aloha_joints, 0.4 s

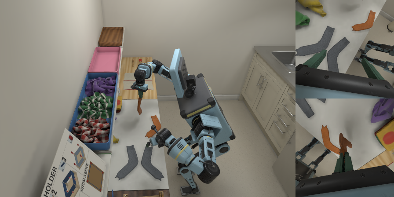R joints 145 31 -84 95 112 -104 10, 491 -131 284, -2 1 -100, 85 -52 -2, 4. L joints 139 84 -86 128 116 -77 -24, 401 290 211, 17 -48 -86, -94 -35 1, 110. Torso joints 315. Base. Camera 518 1239 1348, -5 -78 -62, -100 5 2
[2.421, 1.471, -1.498, 2.238, 2.030, -1.340, -0.414, 1.00, 2.529, 0.533, -1.470, 1.655, 1.953, -1.821, 0.167, 0.03, 0.315, 0.000, 0.000, 0.000]

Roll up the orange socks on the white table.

[2.423, 1.471, -1.498, 2.238, 2.031, -1.342, -0.413, 1.00, 2.535, 0.537, -1.470, 1.657, 1.958, -1.823, 0.138, 0.00, 0.315, 0.000, 0.000, 0.000]
